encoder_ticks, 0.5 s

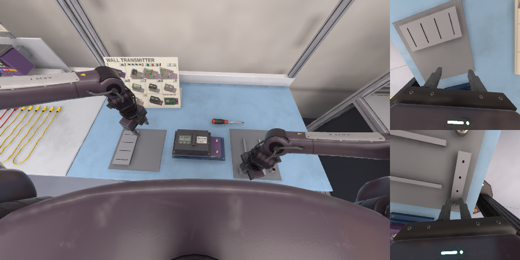R joints 80 65 -125 128 -55 -29 43, 267 -245 34, 0 -1 -100, -98 -21 0, 20. L joints 102 53 -122 107 -67 1 27, 447 264 135, 0 0 -100, 91 -41 0, 64. Torso joints 864. Base. Head 0 60. Camera 122 0 692, 49 0 -87, 0 -100 0
2956,2787,629,3499,1420,1715,2534,20,3213,2657,664,3262,1287,2059,2358,64,864,0,0,2048,2049,2733

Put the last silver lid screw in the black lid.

2956,2787,630,3501,1418,1716,2534,0,3213,2656,664,3261,1287,2059,2357,64,864,0,0,2048,2049,2733
